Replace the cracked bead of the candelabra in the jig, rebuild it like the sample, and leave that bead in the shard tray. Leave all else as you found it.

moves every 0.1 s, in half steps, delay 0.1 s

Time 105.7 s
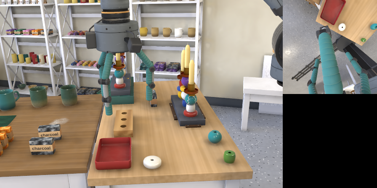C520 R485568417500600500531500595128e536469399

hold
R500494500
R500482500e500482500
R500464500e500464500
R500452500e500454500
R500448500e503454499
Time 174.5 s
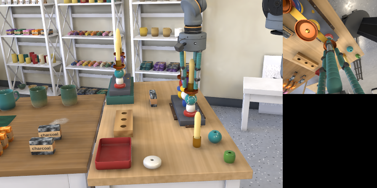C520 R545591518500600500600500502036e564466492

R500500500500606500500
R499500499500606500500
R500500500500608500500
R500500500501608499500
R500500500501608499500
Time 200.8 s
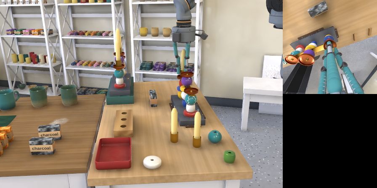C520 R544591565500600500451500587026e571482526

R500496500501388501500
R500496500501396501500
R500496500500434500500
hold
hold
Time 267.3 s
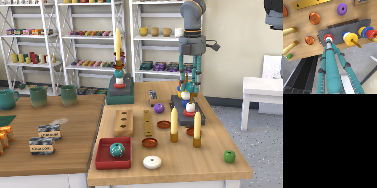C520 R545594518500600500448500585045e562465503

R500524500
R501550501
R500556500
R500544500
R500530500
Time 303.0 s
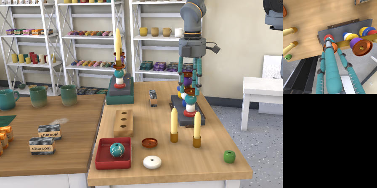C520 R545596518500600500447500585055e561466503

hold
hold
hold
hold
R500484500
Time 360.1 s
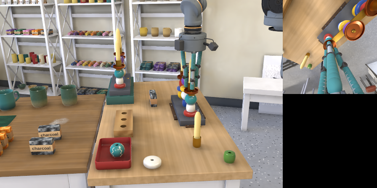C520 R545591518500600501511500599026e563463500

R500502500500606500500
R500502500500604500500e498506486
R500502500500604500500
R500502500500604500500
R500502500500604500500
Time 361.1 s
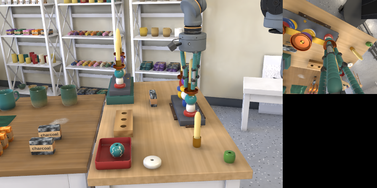C520 R545591518500600500589500453026e563465495

R500496500500604500500
R500496500501604499500
R500494500501604499500
R500494500501604501500
R500492500501596501500
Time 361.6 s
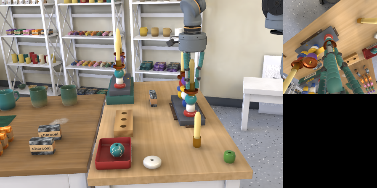C520 R545591518501600500521500402026e563466492

R500492500500562500500
hold
hold
hold
R500494500500482500510
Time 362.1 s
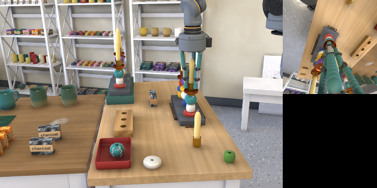C520 R545591518500600500466500406026e564467491

R500494500500460500500
R500496500500428500500
R501502499500404500500
R500502500500392500500
R500502500500390500500
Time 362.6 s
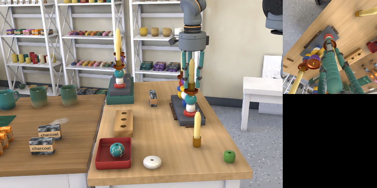C520 R545590518500600500504500400036e563466492

R501502499500392500500
R500500500499392501500
R500500500497390500500
R501500501499390499500
R500502500500392500500
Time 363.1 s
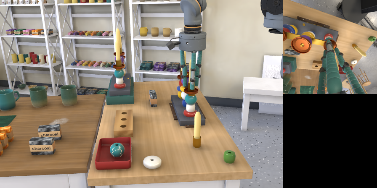C520 R545590518500600500591500460036e563464495

R500500500499392501500
R501500499499392501500
R500500500500390500500
R500502500500390500500
R500500500499390499500
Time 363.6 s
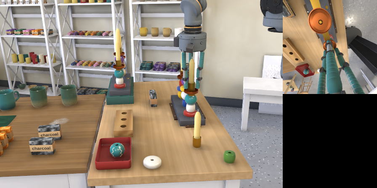C520 R545591518500600501583500556036e563463497

R500500500500390500500
R500500500499392501500
R500500500497392500500
R500500500499392499500
R500502500500392500500
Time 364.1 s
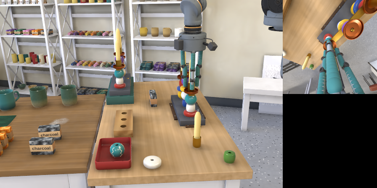C520 R545591518500600500496500600036e563463500

R500502500500390500500
R500500500500390500500
R500500500499390501500
R500500500499392501500
R501500501500396500486
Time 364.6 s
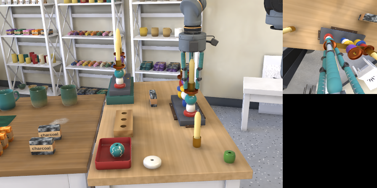C520 R545591518500600501413500549036e564463502

R500500500500416500500
R500500500500452500500
R500500500500516500500
R501500501500576500500
R500500500500604500500
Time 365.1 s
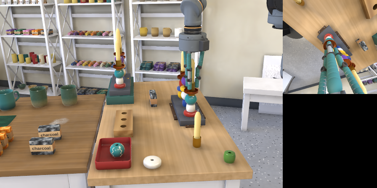C520 R545591518500600500400500500026e565463502

R500500500500608500495
R501500501500608500500
R501500501500608500500
R501500501500608500500e495504489
R500500500500608500500
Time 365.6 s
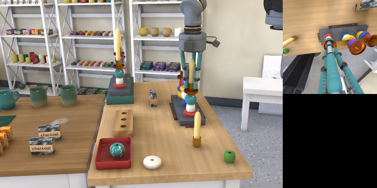C520 R545591518500600500437500577026e564463501

R500500500500608500500
R500500500500608500500
R501500501500608500500
R500500500500606500500
R500500500500606500500
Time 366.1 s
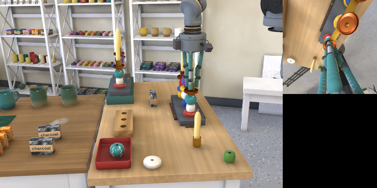C520 R545591518500600500540500592026e563463499

R500500500500608500500
R500500500501608499500
R500500500501608499500
R500500500500608500500
R500500500501608501500
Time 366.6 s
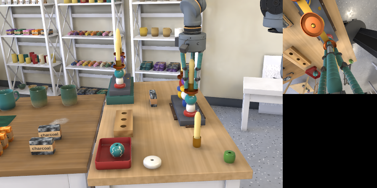C520 R545591518500600500599499516026e562464496

R500500500500608500500
R500500500500608500500
R500500500501608499500
R500500500501608499500
R500500500500606500500
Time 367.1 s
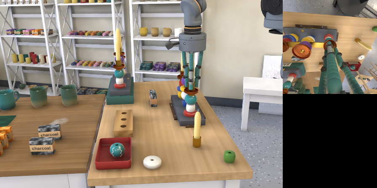C520 R545591518500600500567500425026e563465494

R500500500500606500500
R500500500501608499500
R500500500501602499500
R500500500500564500500
R500500500500522500500
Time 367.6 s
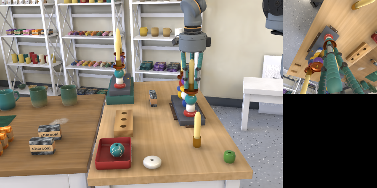C520 R545591518500600500484500401026e563467492

hold
R500500500500500500500
R500500500500498500510
R500498500500482500500
R500498500500460500500
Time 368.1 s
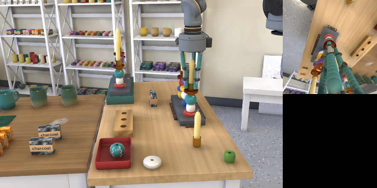C520 R545591518500600500466500406026e563467491

R500500500500430500500
R501500501500404500500
R500500500500392500500
R500500500500392500500
R500500500500392500500
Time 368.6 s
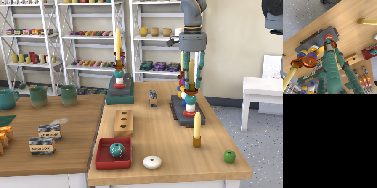C520 R545591518500600500524500403036e563466493

R500500500500390500500
R500500500499390501500
R499500501499392501500
R501500501499390499500
R500502500499390499500
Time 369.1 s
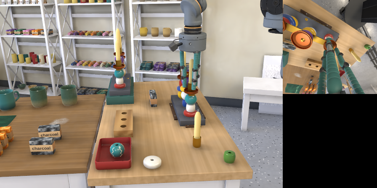C520 R545591518500600501598500479036e563464496

R500502500500390500500
R500500500499392501500
R500498500499392501500
R500500500500392500500
R500500500500390500500
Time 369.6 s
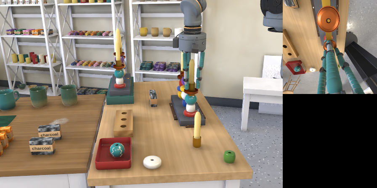C520 R545591518500600500570500572036e563463498

R500500500499390499500
R500500500499390499500
R500500500500392500500
R501500499499392501500
R500500500497392500500
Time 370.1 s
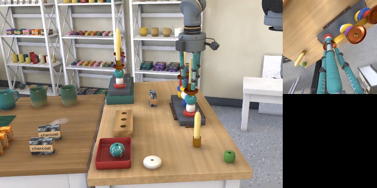C520 R545591518500600501476499597036e563463500

R501500501500390500500
R500500500500390500500
R500500500500390500500
R500500500500396500486
R500500500500418500500
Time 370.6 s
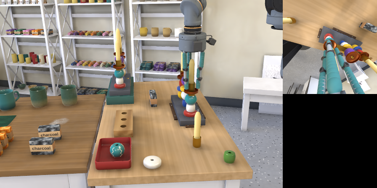C520 R545591518500600501405500531036e564463502

R500500500499452499500
R499500501500516500500
R500500500500576500500
R500500500500604500500
R500500500500608500494e492500491
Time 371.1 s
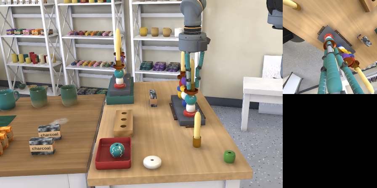C520 R545591518500600501401500517026e564463502

R500500500500608500500
R500500500500608500500
R501500501500608500500
R501500501500608500500
R500500500500608500500
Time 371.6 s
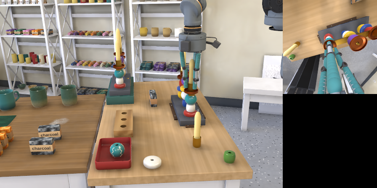C520 R545591518500600500461500592026e563463501

R500500500500608500500
R500500500500608500500
R500500500501606499500
R500500500501608499500
R500500500500608500500
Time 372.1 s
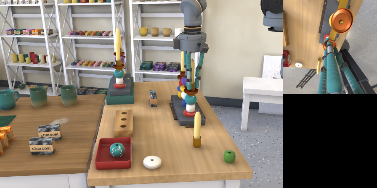C520 R545591518500600500549500587026e563463499

R500500500500608500500
R500500500500608500500
R500500500500608500500e502506484
R500500500501608499500
R500500500501608499500
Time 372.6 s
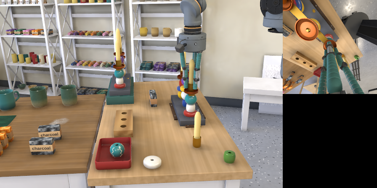C520 R545591518500600500600500496026e563465496

R500500500503606500500
R500500500501608501500
R500500500500608500500
R500500500500608500500
R500500500500608500500
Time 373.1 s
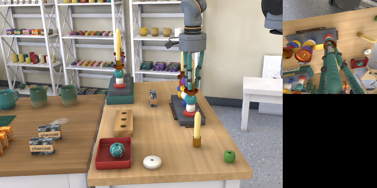C520 R545591518500600500551500414026e563466493

R500500500500608500500
R500500500501600499500
R500500500500564500500
R500500500500524500500
hold
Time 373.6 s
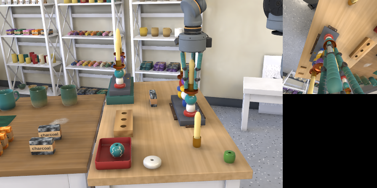C520 R545591518500600500467500406026e563467491

hold
R500500500500480500510
R500500500500458500500
R500500500500428500500
R500498500500404500500
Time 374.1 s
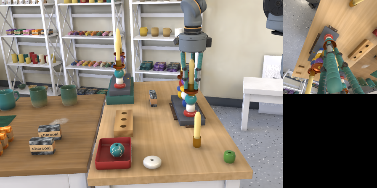C520 R545591518500600500475500403029e563467491

R500500500500394500500
R500500500500392500500
R501500501500390500500
R500500500500390500500
R500500500499392499500
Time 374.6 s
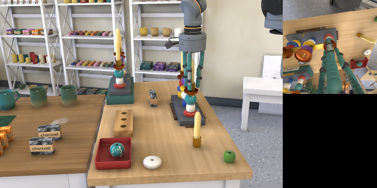C520 R545591518500600501568501427036e563465494

R499500501499392499500
R500500500499392501500
R500500500499390501500
R501500501500390500500
R500500500499390499500
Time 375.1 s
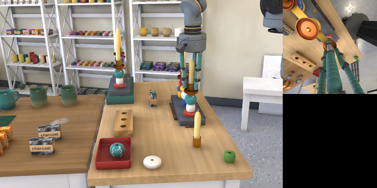C520 R545591518500600501598500519036e563464496

R500500500499392499500
R500500500499392501500
R500500500499392501500
R500500500500390500500
R500500500499390499500
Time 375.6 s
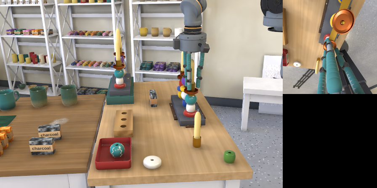C520 R545591518500600501536500593036e563463499

R500500500499390499500
R501500501500392500500
R501500499499392501500
R500500500499390501500
R500500500500390500500
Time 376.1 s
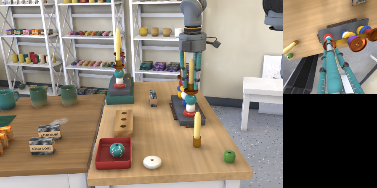C520 R545591518500600501440500580036e563463501

R500500500500390500500
R500500500499396499486
R500500500499418499500
R499500501500452500500
R500500500500518500500
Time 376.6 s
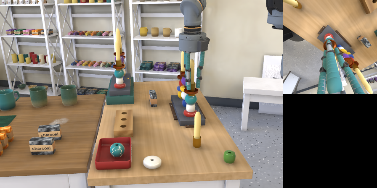C520 R545591518501600500400500504035e564463502

R501500501500576500500
R501500501501604501500
R500500500501608501494
R500500500500608500500
R500500500500608500500
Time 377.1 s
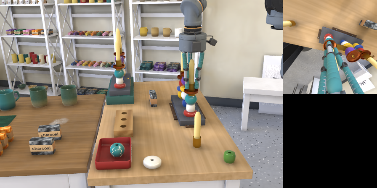C520 R545591518500600501411500546026e564463502

R501500501500608500500e495502489
R501500501500608500500
R500500500500608500500
R500500500500608500500
R500500500500608500500
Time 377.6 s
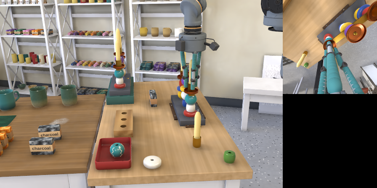C520 R545591518500600500491500600026e563463500

R500500500500608500500
R500500500500606500500
R500500500500608500500
R500500500500608500500
R500500500500608500500
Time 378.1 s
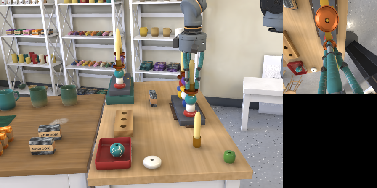C520 R545591518500600500585500553026e563464497

R500500500501608499500
R500500500501608499500
R500500500500608500500
R500500500500608500500
R500500500500608500500
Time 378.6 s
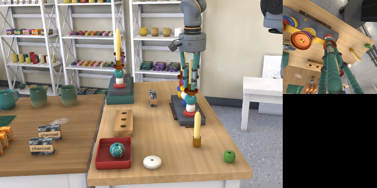C520 R545591518500600500591500458026e563465495

R500500500500608500500
R500500500501606499500
R500500500501608499500
R500500500500608500500
R500500500500600500500
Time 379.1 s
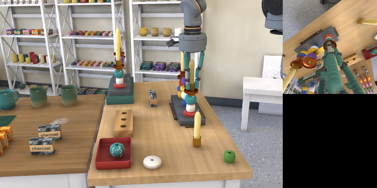C520 R545591518500600500513500401026e563466493

R500500500500564500500
hold
hold
hold
R500500500500482500510
